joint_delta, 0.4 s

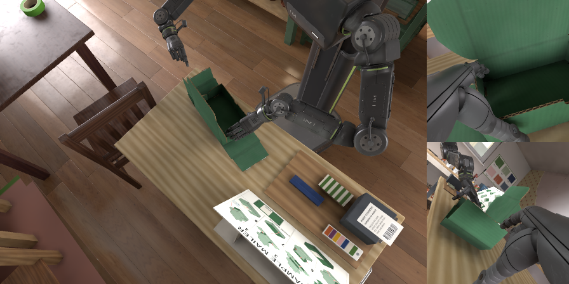R joints 42 59 -58 72 152 -70 -103, 492 -265 90, 9 61 -79, 12 78 61, 61, tips 13 -11 103, 13 89 104, 5 37 62, -8 34 56, -18 32 50. L joints 24 47 -59 124 8 -57 90, 445 80 42, 12 -48 -87, -99 -13 -7, 81, tips 21 9 103, 18 -110 90, 5 -112 90, -12 -111 88, -26 -105 71. Torso joints 731. Base. Camera 703 516 1071, -11 -38 -92, -85 52 -11

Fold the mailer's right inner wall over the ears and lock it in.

R483462505475508485467483t499512502i500485502m499500500r500500499l500500500 L500500500497505502501500t500499500i500500500m494501501r505503502l500499499 B500500500
